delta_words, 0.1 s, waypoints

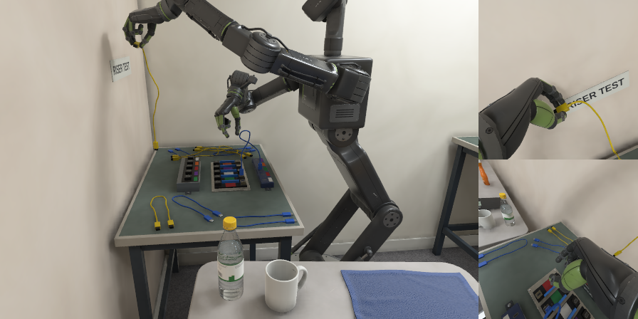R -30 329 1152, 22 93 -28, -81 1 -59, 16, tips 15 25 124, 15 69 125, 6 43 74, -10 40 66, -22 39 60. L -333 8 1117, -42 86 28, 91 42 7, 12, tips 15 -32 124, 24 -60 125, 7 -60 125, -11 -43 56, -22 -42 51. Base. Camera 553, 0 35 94, 100 1 0

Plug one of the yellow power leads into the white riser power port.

R right 0 tipaway 1 ccw 1 open 1t500500500i500500500m500500499r500500499l500501500 L right 9 up 19 away 2 tipaway 0 close 12t502487496i499505499m499507497r500500500l501501501 B500500500
